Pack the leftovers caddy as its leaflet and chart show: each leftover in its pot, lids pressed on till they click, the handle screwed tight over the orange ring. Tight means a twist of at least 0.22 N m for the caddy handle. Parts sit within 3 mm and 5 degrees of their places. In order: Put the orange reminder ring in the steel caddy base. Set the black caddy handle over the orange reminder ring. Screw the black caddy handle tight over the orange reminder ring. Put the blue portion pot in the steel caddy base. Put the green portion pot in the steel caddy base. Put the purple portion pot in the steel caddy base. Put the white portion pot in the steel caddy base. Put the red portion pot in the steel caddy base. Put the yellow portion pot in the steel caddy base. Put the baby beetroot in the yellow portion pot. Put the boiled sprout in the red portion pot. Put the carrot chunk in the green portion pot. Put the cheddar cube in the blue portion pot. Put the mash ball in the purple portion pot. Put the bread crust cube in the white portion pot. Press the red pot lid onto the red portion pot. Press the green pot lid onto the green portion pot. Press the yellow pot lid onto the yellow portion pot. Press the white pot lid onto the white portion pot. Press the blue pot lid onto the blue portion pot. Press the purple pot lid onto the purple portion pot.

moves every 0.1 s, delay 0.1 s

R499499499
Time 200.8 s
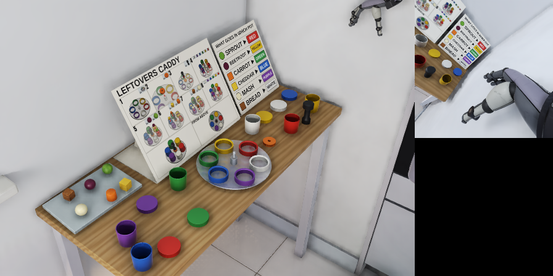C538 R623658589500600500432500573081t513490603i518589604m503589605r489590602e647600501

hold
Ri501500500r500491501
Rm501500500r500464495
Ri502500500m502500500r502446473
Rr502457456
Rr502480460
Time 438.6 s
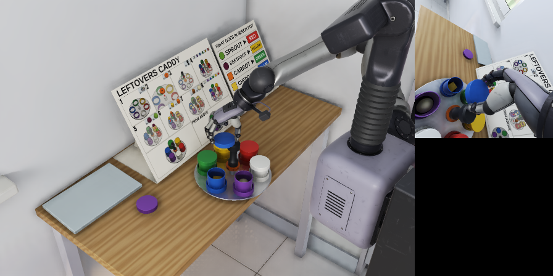C538 R510703500501600501400501490052t512507605i520571605m505572605r491536547e600634524

R489548480499490501500
R495544491
R499531497500498500500
R500518499
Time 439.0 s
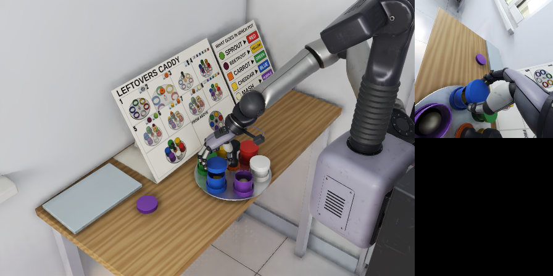C538 R507717495500600500402500482052t512507605i520571605m505572605r491536547e591638525

R500508499
hold
R500500499
hold
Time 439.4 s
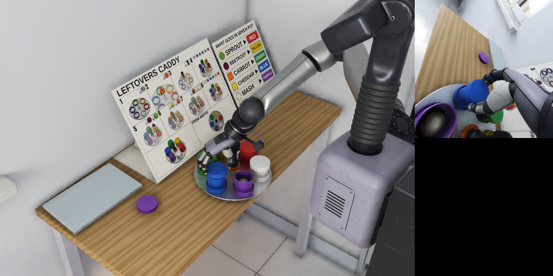C538 R507720495500600500402500481052t512507605i520571605m505572605r491536547e589640525

hold
R499501499e501505502
R499503499e500506502
R499505499
R499506499
R499506499
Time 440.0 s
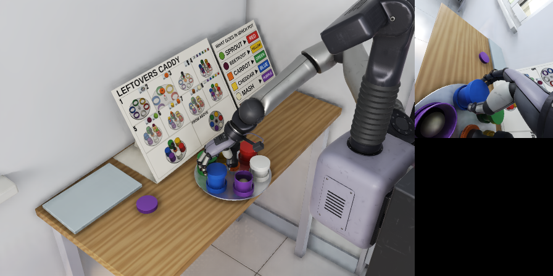C538 R507721495500600500402500481052t512507605i520571605m505572605r491536547e589641526

R500505499
R500503499
hold
hold
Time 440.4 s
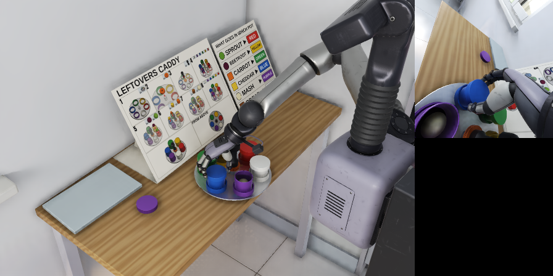C538 R506723495500600500402500481052t512507605i520571605m505572605r491536547e589642526

hold
R500502499
R500505499
R500507499
R500507499
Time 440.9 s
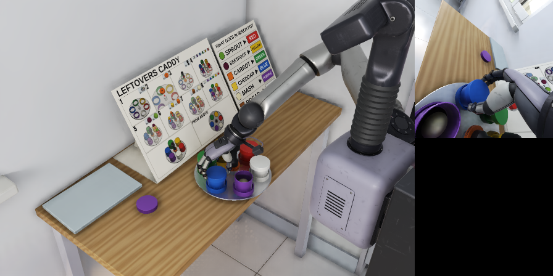C538 R506724495500600500402500481052t512507605i520571605m505572605r491536547e588643526

R500508499
R500509500
hold
Rt504535492i498482498m501483497
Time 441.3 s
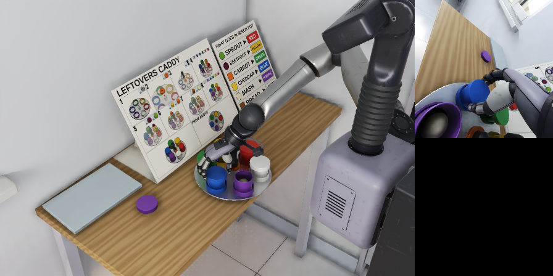C538 R506725495499600500402499481051t512507605i520570605m505571605r491536547e588644527

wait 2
R500505499t501519498i499491500m500491499
R500502499t499500500i500499500m499500500
R500500499t500499500i500501500m500501500
R500498500t500498500i500503500m500503500
Rt500497500i500504500m500503500
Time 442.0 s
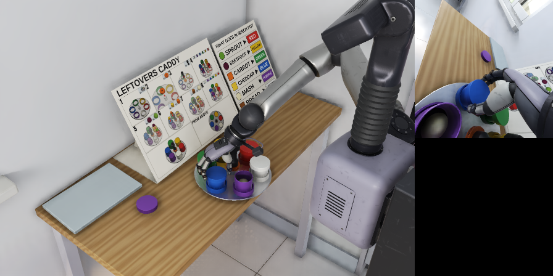C538 R506725495500600500402500481056t512504605i520572605m505573605r491536547e588643526

R500497499t500492499i500508500m500508500r500499502
R498492498t501486499i500514500m500515501r500499504
R494485496t501489499i500511500m500511500r500499504
R481478492500498500500t501495500r500499505
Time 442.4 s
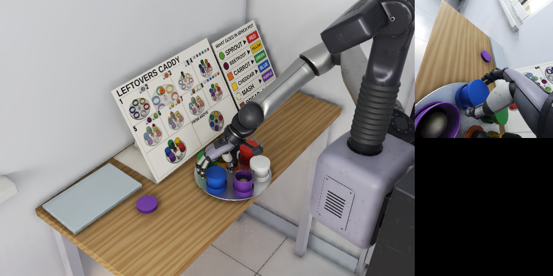C538 R506724495500600500402500481073t512497604i520582606m505581605r492535549e588643526

R467475487500496500500r500499504
R453479482500494500500r500499503e463498487
R445485479500493500500e456508486
R442493478500493500500r500500501e452517484
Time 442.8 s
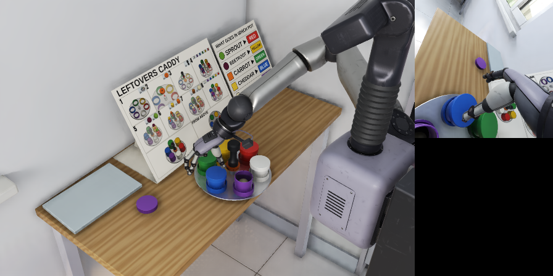C538 R494716491500600500403500476081t513492604i520587605m505587605r492534554e577640521

R441498477500493501500e451523481
R441504477500492501500
R443510478500492501500
R448521480500493501500
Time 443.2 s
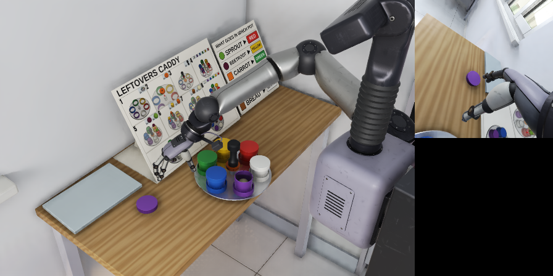C538 R474715483501600500405501467081t513492604i520587605m505587605r492534555e560650514

R455530483501494501500
R469533488501496501500
R483530493501497501500
R494522498
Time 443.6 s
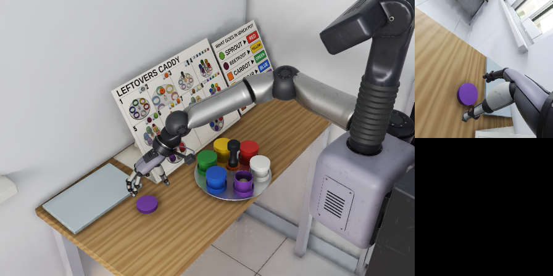C538 R460724478501600500408501461081t513492604i520587605m505587605r492534555e550659506

R499514500
hold
hold
R500500499
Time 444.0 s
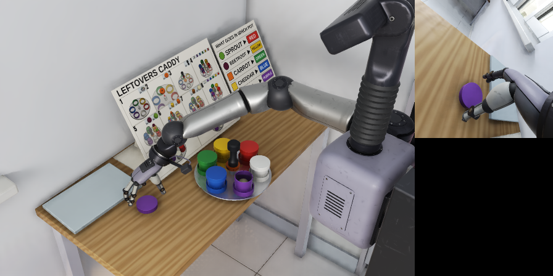C538 R458730478500600500408500460081t513492604i520587605m505587605r492534555e548664504

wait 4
R501500500
hold
hold
hold
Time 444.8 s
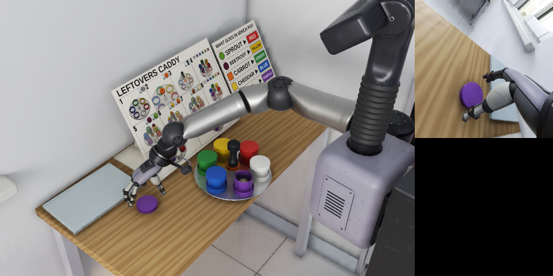C538 R458730478500600500408500460081t513492604i520587605m505587605r492534555e548664504

R500507500t500506500i500496500m501495500
R500514501t500507500i500495500m501494500
R500517501t500506500i500495500m500494500
R500513500t500504500i500499500m500498500e500512499
R501507499t500501500i500498500m500498500
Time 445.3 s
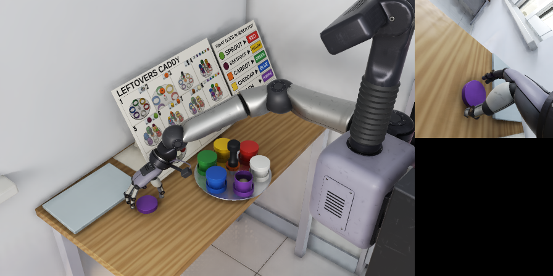C538 R458735478500600500408500460070t513499604i520582605m505581605r492534555e547667504

R501503499i500498500
hold
hold
hold
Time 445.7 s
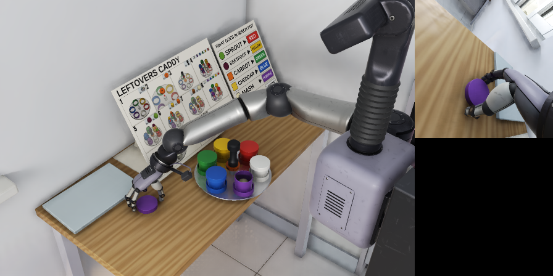C538 R458736478500600500408500460068t513499604i520580605m505580605r492534555e548669504

Rt499510500i500492500m500491500
R500500499t499513500i500488500m500488500
Rt500513500i500488500m500488500
Rt500505500i500499500m500498500
Rt501519498i499494500m500493499r500500498
R501499500t502532494i499487499m499487497
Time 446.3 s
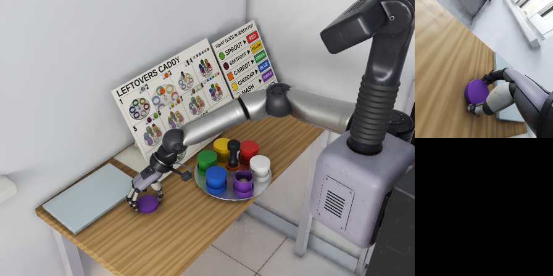C538 R458736478500600500408500460055t512505604i520573605m505573605r492534555e548669504

R501492500t503536492i499483498m499484496r500500498
R503482500t503536491i498481498m500481496r500500498
R512467502i498481498r500500498
R524457504500499500500r500500498
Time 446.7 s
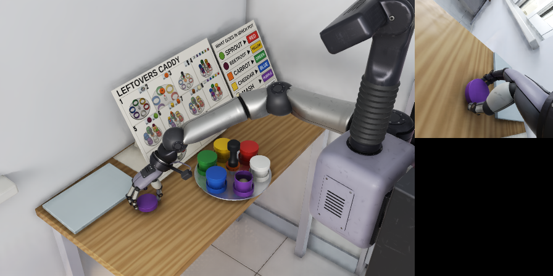C538 R458734478500600500408500460052t513508604i520572605m505572605r492534553e548667504

R539457507500498500500r500500498
R551465509e542464533
R560478511499498500500r500500498e549472534
R564487512499497499500e553479532
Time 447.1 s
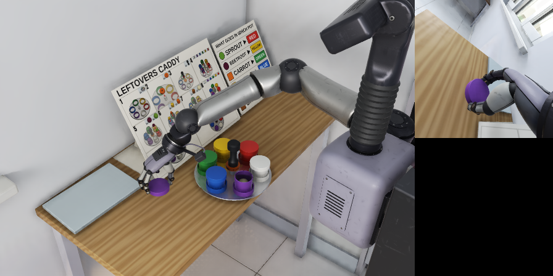C538 R472719481499600501409500459052t513508604i520572605m505572605r492534550e562651516

R566494513r500501498e555483528
R566498513500497499500e556487524
R566500512e557492520
R566500512500497499500e561496517
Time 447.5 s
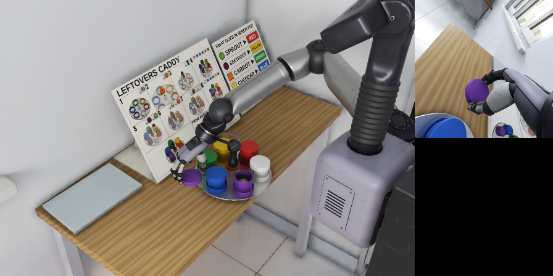C538 R495717486499600500410499456052t513508604i520572605m505572605r492535548e581646525

R566501512r500501499e564501514
R563502512500498499500
R554504510500498499500
R541506507
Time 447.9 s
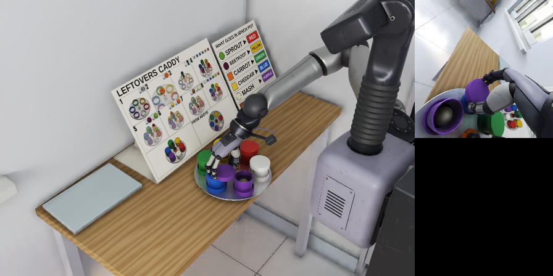C538 R517718491499600500411499454052t513508604i520572605m505572605r492536547e603647529

R524507504
R511507501
R503505500
hold
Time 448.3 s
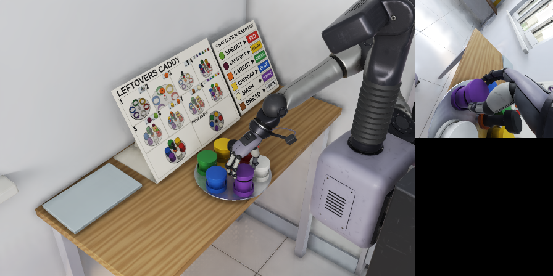C538 R526720492500600500412500453052t513508604i520572605m505572605r492536547e609648529

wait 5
R499500499
hold
hold
R499501499
R499503499
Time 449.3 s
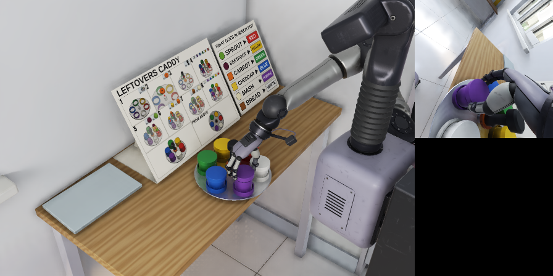C538 R526721493500600500412500453052t513508604i520572605m505572605r492536547e609648529

R499505499
R500506499
R500506499
R500505499
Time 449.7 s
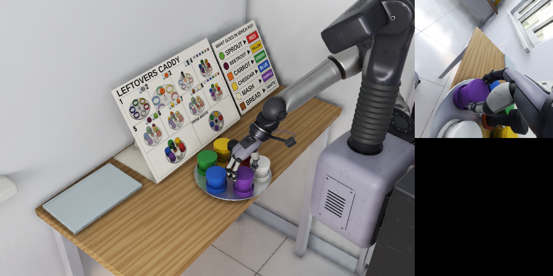C538 R526723493500600500412500453052t513508604i520572605m505572605r492536547e608649530

R499503499
hold
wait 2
R500502498
R500505498
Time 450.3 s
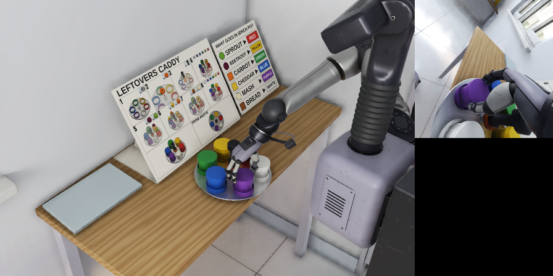C538 R526724493500600500412500453052t513508604i520572605m505572605r492536547e608649530

R500507499
R500507499
R500508499
R499509499
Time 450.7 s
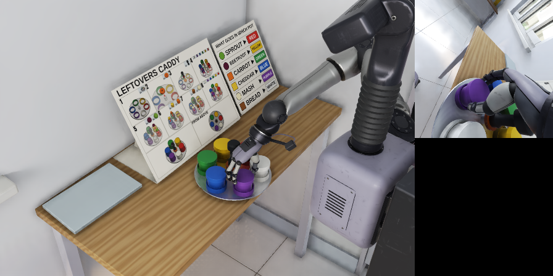C538 R526725492499600500412500453052t513508604i520572605m505572605r492536547e607650530

hold
R500508500
R500508500
hold
R500508500500500499500
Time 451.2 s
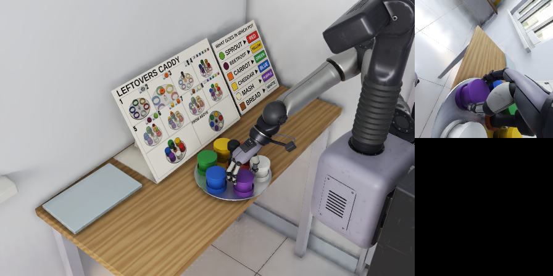C538 R526725492499600500412499453052t513507604i520571605m505571605r492536547e607650530

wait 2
R500505500t502528495i499487499m500487498
R500502500t500510500i500495500m500495500
R500500500t500499500i500501500m500501500
R500499500t500498500i500502500m500502500
Rt500498500i500503500m500503500
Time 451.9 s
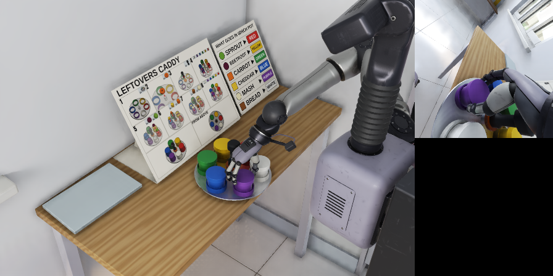C538 R526725492500600500412500453055t513505604i521572605m505573605r492536547e608650530

R500498499t500497500i500504500m500504500
R499492499t500489499i499512500m500511500r500499504e503501500
R499484499t500488499i499512499m500512500r500498505
R500469499t500491500i499507500m500508500r500498506
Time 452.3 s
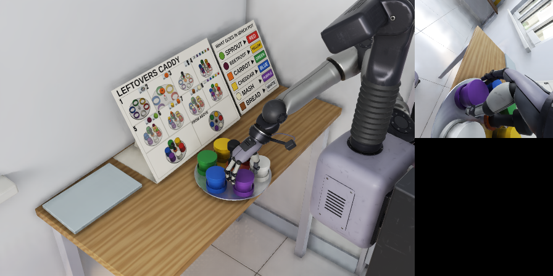C538 R526723492500600500412500453071t513498604i520582606m505581605r492535549e608649530

R500455499t500497500r500499504
R500444498r500500503
R502440496i500499500r500500502
R511442489e521487492
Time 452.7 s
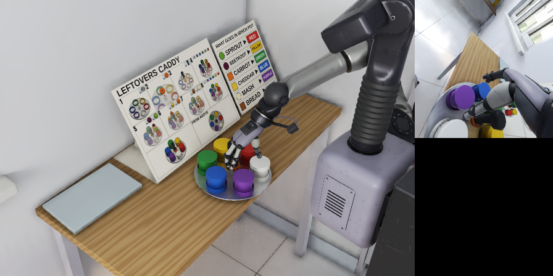C538 R526708493500600500412500453081t513492604i520586605m505586605r492534554e612645528

R520448483
R525462479
R524475479
R516487485
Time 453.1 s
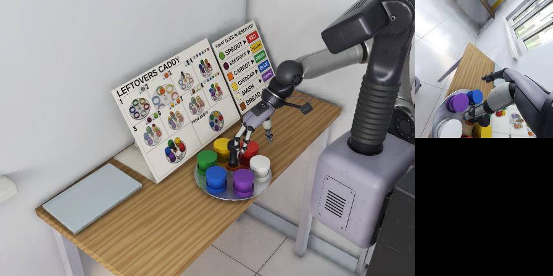C538 R532691487500600500412500453078t513493604i519582606m505586605r492534555e620641525

hold
hold
hold
hold
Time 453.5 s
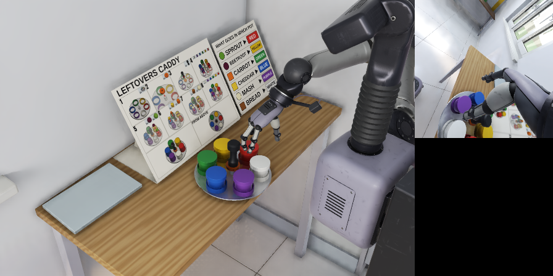C538 R536689485500600500412500453079t512493604i519582606m505586605r492534555e624641524

hold
hold
hold
hold
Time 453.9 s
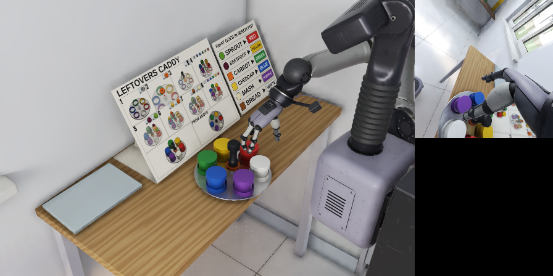C538 R536689485500600500412500453079t512493604i519582606m505586605r492534555e624641524

hold
hold
hold
hold
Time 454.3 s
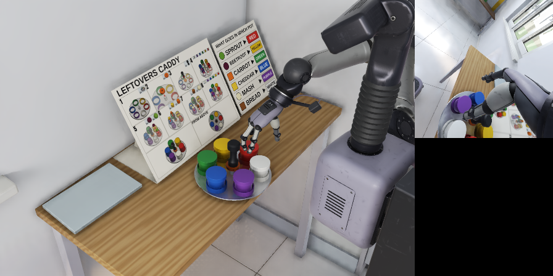C538 R536689485500600500412500453079t512493604i519582606m505586605r492534555e624641524

done
